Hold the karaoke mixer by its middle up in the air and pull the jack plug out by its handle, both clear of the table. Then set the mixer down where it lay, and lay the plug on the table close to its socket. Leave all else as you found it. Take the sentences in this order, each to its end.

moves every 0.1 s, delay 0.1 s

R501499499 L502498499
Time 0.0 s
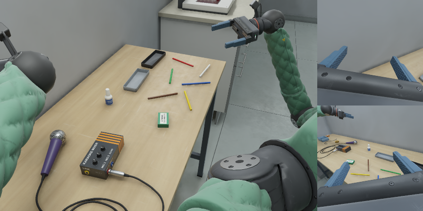C538 R557595481405517475473483595110e672693480 L408578397439530574579511561110e457569231

R501499498500500499500 L502498499
R500499495500500497497 L503499499499501500500
R496499489499499492500 L505502499496501499500
R492499481499499487494 L507505498493502499500
R489499476499499483500 L508507498492503498500
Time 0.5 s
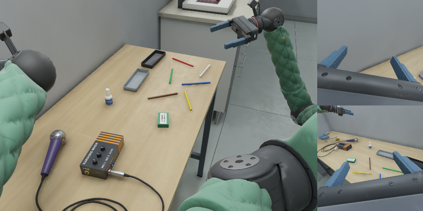C538 R554595476407527474470488595110e672686485 L409580396441535573580514559110e459566231

R489500473499500481490 L509507497492504498500
R488500472499500481500 L509507497492503498500
R488499471499499481492 L509507497492503498500e505480506
R487499471499499482500 L509507498492504498500
R487499469498500482495e467463517 L510507497492504498500
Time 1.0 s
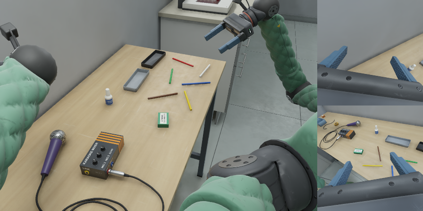C538 R547596461422556473467501594096e663664498 L413584396447547570584519551110e464555232

R486499467498500483500 L510508497492503498500
R484498465499500483495 L510508496491503498500
R484498465499500484500 L511507496492504498500
R483499463499501484493 L512508496492505497500
R482499462499502485500e466456507 L512509496491505497500
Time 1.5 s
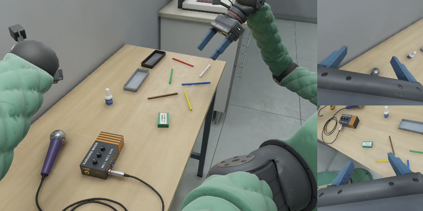C538 R538596443443577472470513595079e642644504 L418590394454560566588522542110e467550234

R480499460499502487493e470451506 L512509496491504497500
R479499460500503489500 L514509495491504497500
R477501458500504490491 L515511494491505497500
R475501458500505492500 L515512494490506497500
R473502457500505493491 L516513494490506496500
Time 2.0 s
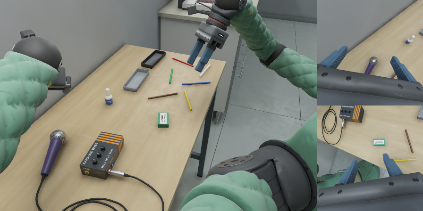C538 R525597421459587475480519596063e622623504 L424596392463573558593523530110e466548235

R471502458501507495500 L518514493490507496500e493498507
R470503458502508498491 L520516492490508495500
R471504458502509500500 L523517490490508495500
R471506459502509500491e455486481 L524518490491508494500
R470506459502510501500 L526520489492509494500
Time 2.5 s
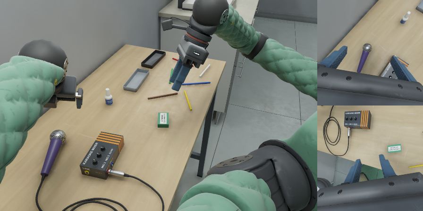C538 R510600401461590482494517598037e602612498 L434605388476584548597520514110e465547236

R470506460502511503500 L527522489493510493500
R471506459502511504500 L529522488494511493500
R471507458502511505500 L530522488496512494500
R471507458502510506500 L528523488496512495500
R472508458502510508497e467476473 L527525488495512495500
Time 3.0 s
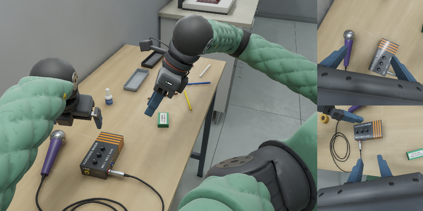C538 R494604379454588494513513598036e580602485 L448617382495591542599509493110e463553234

R474509462501509508497e475469476 L524524488494511496500
R478510468501507508500e478478478 L522520488494509497500
R485509478501505507500 L517515490495507497500
R491507488500503505500 L511509493496505498500
R496504495500502503500 L507504496
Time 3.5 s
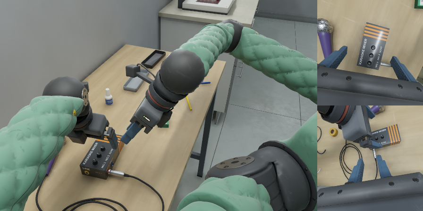C538 R481610363443582503525514596033e566591472 L458629376508594532597501476110e461557234

L504500498499501500500
L502498499
hold
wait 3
R503497499 L502497499
hold
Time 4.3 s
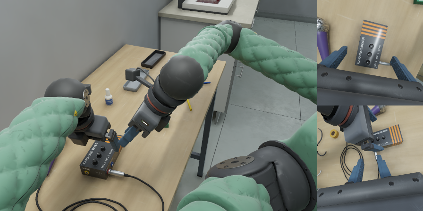C538 R481611362442581504525514596033e565591471 L459629376508595532597500475110e461557234

hold
L502498500
R501499500
L502500501
L502506503
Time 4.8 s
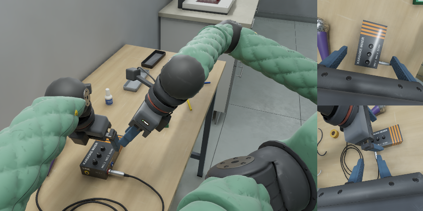C538 R481610362442581504525514596033e565591472 L459629376508595532597500475110e461557234

L503513507499500500500
L504522510498500499500
L505529512
L505529510498500500500
L505524508
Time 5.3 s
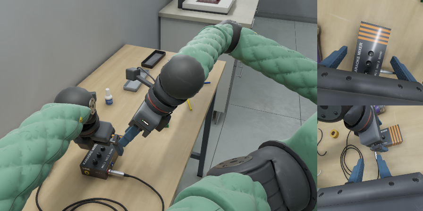C538 R481610363442581504525514596033e565591472 L461642381509595529597498475110e451559243

L503516505499500500500
L503509502
L502503500
hold
hold
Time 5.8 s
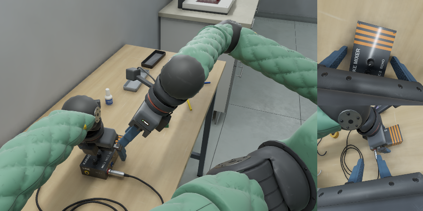C538 R481610362442581504525514596033e565591471 L461647382509596528597498475110e448561246

L501498500500500500460
L501498500500500500460
L501498500500500500460
L501498500500500500460
L502498500500500500460
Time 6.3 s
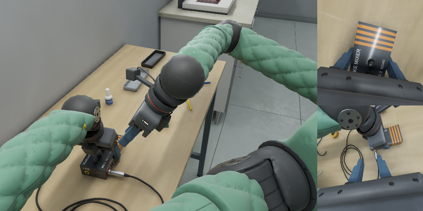C538 R481610362442581504525514596033e565591472 L461647382509596528597498475075e448561246

L502498500500500500490
L502498499500500500490
L501498499500500500490
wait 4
L501494500
L501487500
L502476500
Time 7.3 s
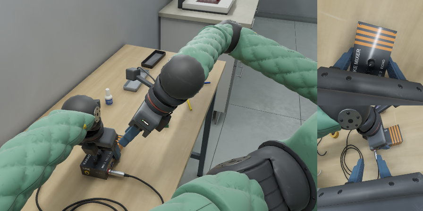C538 R481610362442581504525514596033e565591471 L461647382509596528597498475075e448561246

L502466499
L501461499
L501462500
L501467500
L501471500
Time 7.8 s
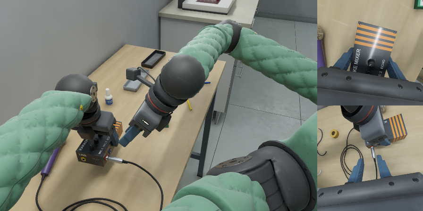C538 R481610362442581504525514596033e565591472 L461631382509596528597498475075e451559243

L501478500
L502486500
L502492499
hold
hold
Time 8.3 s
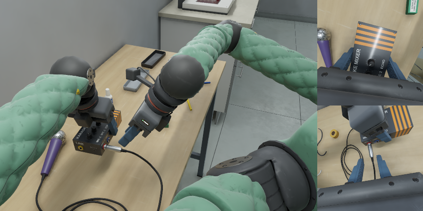C538 R481610362442581504525514596033e565591472 L461622382509596528597498475075e452559242

hold
R497502500
R492507502
R487513502
R484518502
R484519502
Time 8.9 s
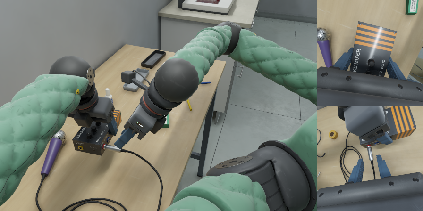C538 R477615363442581504525514596033e564594471 L461622382509596528597498475075e452559242

R487516501
R492510500501499501500
R496506500
hold
hold
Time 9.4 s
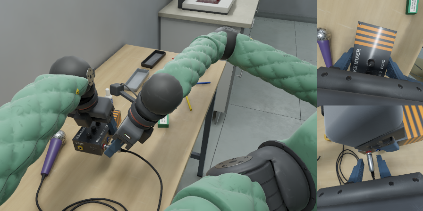C538 R471622364441581504524513596033e563597470 L461622382509596528597498475075e452559242

hold
R501499499500500500467
hold
hold
hold
hold
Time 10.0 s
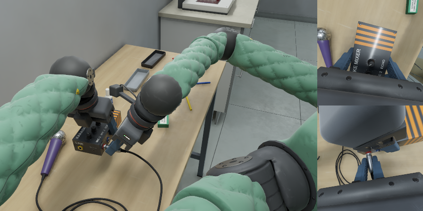C538 R471622364442581504525513596013e563597470 L461622382509596528597498475075e452559242

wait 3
R503498499
R506498498 L501498500500501501500
R508498497500500499500 L501498500501502501500
R511498497 L500498500501503501500
R514498496
R516498495
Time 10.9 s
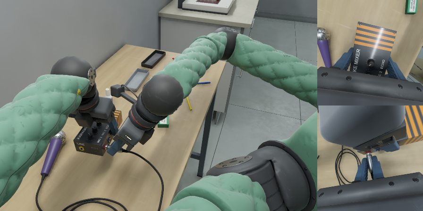C538 R473622364442581504525513596013e563597471 L462622382510596528597498474075e453559242

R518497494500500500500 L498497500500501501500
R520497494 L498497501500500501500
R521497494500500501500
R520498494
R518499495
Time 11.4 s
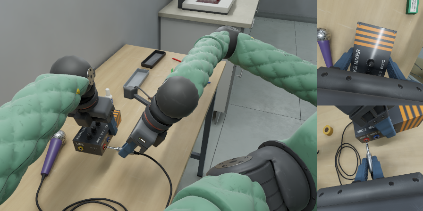C538 R481622361441581504525513596013e565596472 L461622383509596528597498475075e452559242

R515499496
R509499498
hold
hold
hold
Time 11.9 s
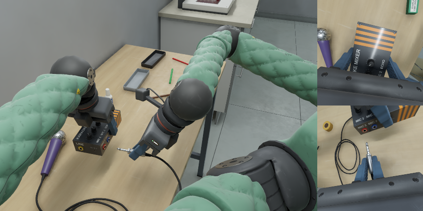C538 R486622360441581504525513596013e565596472 L461622383509596528597498475075e452559242

L502505499
R502498499 L502514499
L501526499
L501535499
L501535499
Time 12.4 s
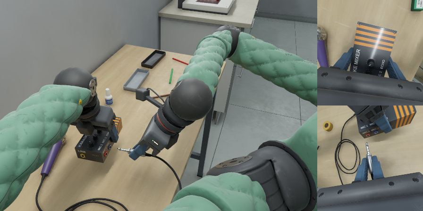C538 R486622360441581504525513596013e565596472 L461633383509596528597498475075e451560243

L502530499
L502523499
L501517500
L501511500
L501506499500500500535
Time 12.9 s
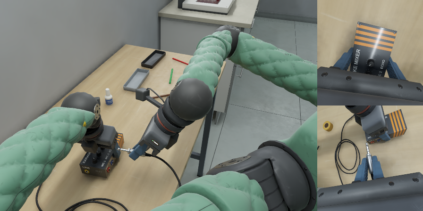C538 R486622360441581504525513596013e565596472 L461646383509596528597498475075e448560246

L502502499
hold
hold
hold
hold
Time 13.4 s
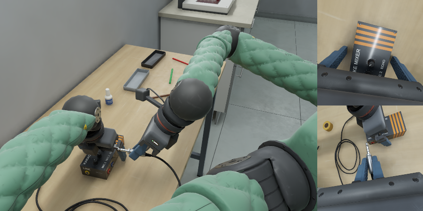C538 R486622360441581504525513596013e565596472 L461647382509596528597498475110e448561246

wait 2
R500504500501500499500 L500493498
R498512500 L499486495501500500500
R497521500503500498500 L499474492
R496528500504500497500 L498464489
R497531500504500497500 L498460488
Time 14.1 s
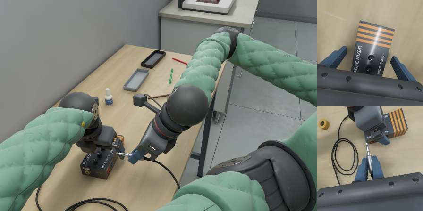C538 R484629360443582507525510596013e564598471 L460640380509595528597498475110e454558241

R498533500504500497500 L497460488
R499529501504500498500 L498461489
R500524501503500498500 L498461489
R501519501502500498500 L498464490
R501515500502500498500 L498468491
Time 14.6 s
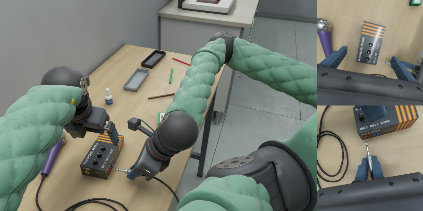C538 R483645361447584512525502597013e562602469 L458620374509595529597498475110e463556233

R502510500 L499477494
R502505499 L500485496
R501501500 L501493498
hold
hold
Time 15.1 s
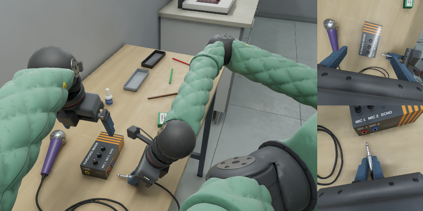C538 R483649361448585513525501597013e561602469 L458611372509595528597498475110e465556231

R501500499501500500515
hold
hold
hold
hold
hold
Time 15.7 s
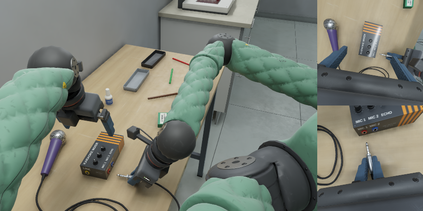C538 R483649361448585514525500597013e561602469 L458611372509595528597498475110e465556231

hold
R501500499
R501499499
R504494498
R508487497500500500540
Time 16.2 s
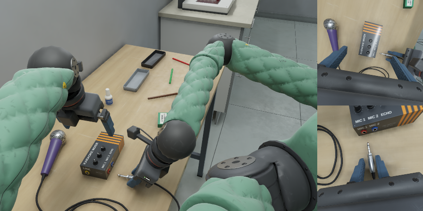C538 R483649361449585514525500597028e561602469 L458612372509595528597498475110e465556231

R515475496500500500540
R522465494500500500540
R525461494500500500540
R524461493500500500522e503478500
R522464494e507461499
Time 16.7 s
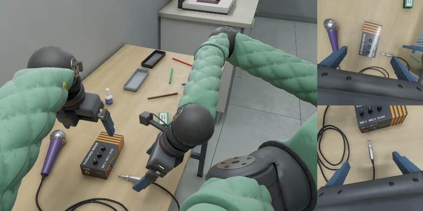C538 R494632358449585513525500597110e562593469 L458611372509595528597498475110e465556231

R519469495500500500500e509458499
R514477496e506475499
R509485497e501492498
R505493499e500499500
hold
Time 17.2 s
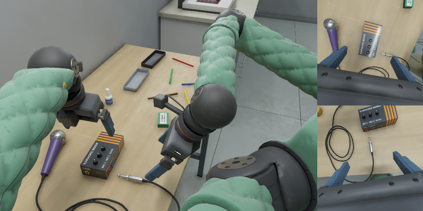C538 R500621357449585513525500597110e565580469 L458611372509595528597498475110e465556231

hold
hold
hold
hold
hold
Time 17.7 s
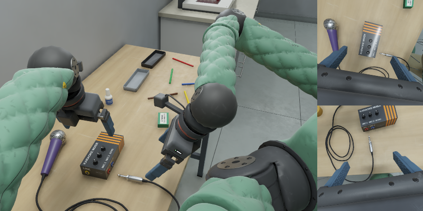C538 R500621357449585513525500597110e565580469 L458611372509595528597498475110e465556231

hold
hold
hold
hold
hold
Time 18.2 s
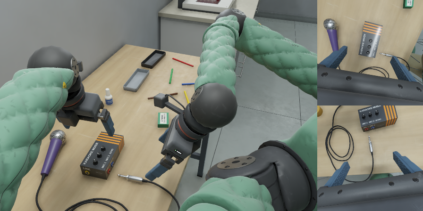C538 R500621357449585513525500597110e565580469 L458611372509595528597498475110e465556231

done
